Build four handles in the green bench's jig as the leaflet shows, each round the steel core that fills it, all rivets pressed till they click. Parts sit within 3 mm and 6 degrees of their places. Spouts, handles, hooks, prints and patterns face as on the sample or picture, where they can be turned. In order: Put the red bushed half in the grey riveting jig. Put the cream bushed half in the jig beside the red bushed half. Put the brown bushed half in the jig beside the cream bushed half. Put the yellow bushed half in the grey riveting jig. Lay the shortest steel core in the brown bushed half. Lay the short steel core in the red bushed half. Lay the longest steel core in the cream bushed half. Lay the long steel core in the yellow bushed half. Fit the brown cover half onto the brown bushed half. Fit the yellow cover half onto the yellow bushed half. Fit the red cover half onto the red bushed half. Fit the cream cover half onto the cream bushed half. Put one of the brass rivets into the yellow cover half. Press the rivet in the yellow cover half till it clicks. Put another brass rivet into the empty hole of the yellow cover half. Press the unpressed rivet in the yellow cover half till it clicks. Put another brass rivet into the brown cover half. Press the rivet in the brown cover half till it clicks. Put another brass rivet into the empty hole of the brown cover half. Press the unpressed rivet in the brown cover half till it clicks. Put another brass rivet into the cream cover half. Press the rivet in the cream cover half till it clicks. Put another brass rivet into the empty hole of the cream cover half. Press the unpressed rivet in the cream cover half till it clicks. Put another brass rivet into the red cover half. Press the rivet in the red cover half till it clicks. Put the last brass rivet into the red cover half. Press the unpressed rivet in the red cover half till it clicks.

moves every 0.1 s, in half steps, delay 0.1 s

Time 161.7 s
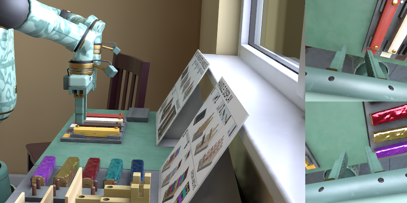C512 R452584586500600499498499400039e421507525 L448583703500600500498500400040e412527766

hold
hold
hold
hold
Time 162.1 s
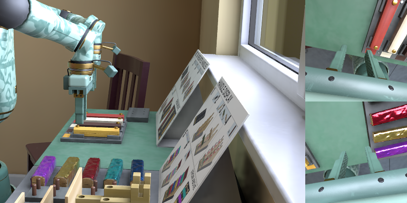C512 R452584586500600499498499400039e421507525 L448583703500600500498500400040e412527766

done
